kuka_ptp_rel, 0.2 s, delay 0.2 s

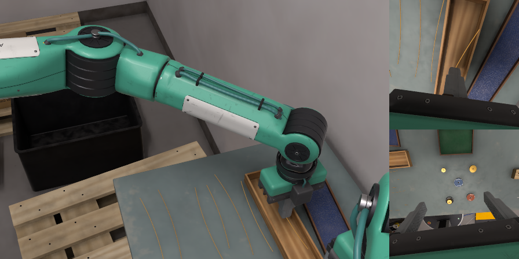R joints 96 46 -86 92 -86 98 -134, 635 -278 256, 0 0 -100, 0 -100 0, 110. L joints 81 3 -95 47 86 -80 131, 745 14 43, 0 0 -100, 100 -7 0, 0. Torso joints 644. Camera 368 -416 800, 28 65 -70, 92 -39 0

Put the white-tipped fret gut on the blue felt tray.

L: PTP_REL {A1 0.01, A2 0.06, A3 0.00, A4 0.10, A5 -0.01, A6 0.01, A7 0.04}
L: GRIP(0.3)
